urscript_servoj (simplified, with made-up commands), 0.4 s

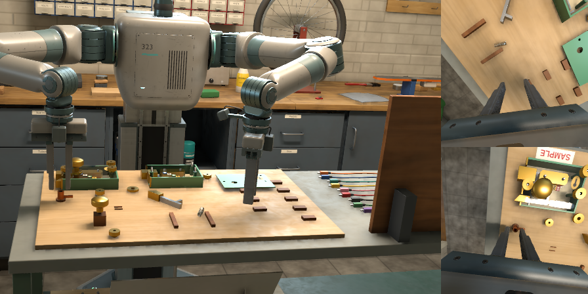R joints 90 55 -95 110 -92 85 -125, 565 -318 938, 0 0 -100, 0 100 0, 28. L joints 98 25 -106 82 -81 79 -58, 692 142 950, 0 0 -100, -92 39 0, 52. Torso joints 713. Base. Camera 2021 -291 1481, -93 24 -28, 23 97 7
right: servoj([1.5794, 0.9658, -1.6618, 1.9241, -1.5974, 1.4883, -2.1790])
right: rq_move(199)
left: servoj([1.7058, 0.4415, -1.8480, 1.4275, -1.4213, 1.3712, -1.0168])
left: rq_move(152)
set_torso([0.713])
set_base([0.000, 0.000, 0.0000])

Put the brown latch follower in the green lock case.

right: servoj([1.5787, 0.9628, -1.6615, 1.9255, -1.5978, 1.4881, -2.1742])
set_base([0.000, 0.000, -0.0001])
